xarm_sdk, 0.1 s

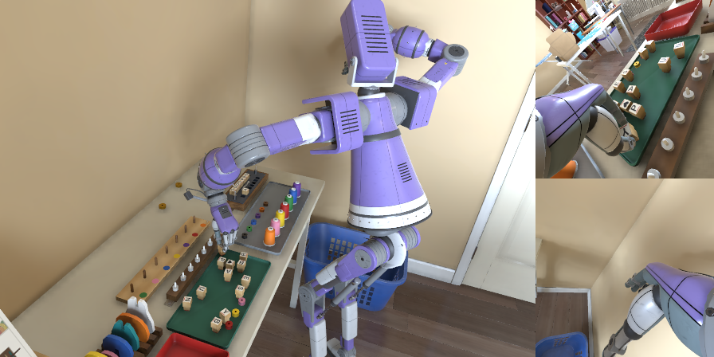R 452 -355 441, 0 0 -100, 100 0 0, 96, tips 15 -12 123, 21 106 124, 4 106 125, -13 107 122. L 127 507 54, 0 0 -100, 100 3 0, 8, tips 15 -29 124, 16 -61 125, 6 -44 68, -10 -40 59. Base. Camera -760 1061 893, 68 -55 -48, -59 -80 8
right.set_servo_cartesian([452.0, -354.9, 441.4, 179.9, 0.0, 90.1])
right.set_gripper_position(850)
right.move_thumb(14.9, -12.0, 123.1)
right.move_index(21.1, 105.7, 124.2)
right.move_middle(3.9, 106.3, 125.3)
right.move_ring(-12.5, 106.7, 121.6)
left.set_servo_cartesian([127.0, 507.4, 54.5, -180.0, -0.1, 91.9])
left.set_gripper_position(69)
left.move_thumb(15.2, -29.5, 124.3)
left.move_index(16.2, -60.8, 125.5)
left.move_middle(6.2, -43.8, 67.7)
left.move_ring(-10.1, -40.1, 59.1)
base.move(0.0, 0.0, 0.0)

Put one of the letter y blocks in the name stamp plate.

right.set_servo_cartesian([451.7, -355.2, 441.5, 179.8, 0.0, 90.1])
left.set_servo_cartesian([138.3, 496.1, 100.3, -180.0, -0.1, 92.9])
left.set_gripper_position(0)
left.move_thumb(17.0, -47.0, 119.0)
left.move_index(18.9, -44.3, 119.2)
left.move_middle(6.2, -43.8, 65.5)
left.move_ring(-10.1, -40.6, 58.0)
base.move(0.0, -0.1, 0.0)
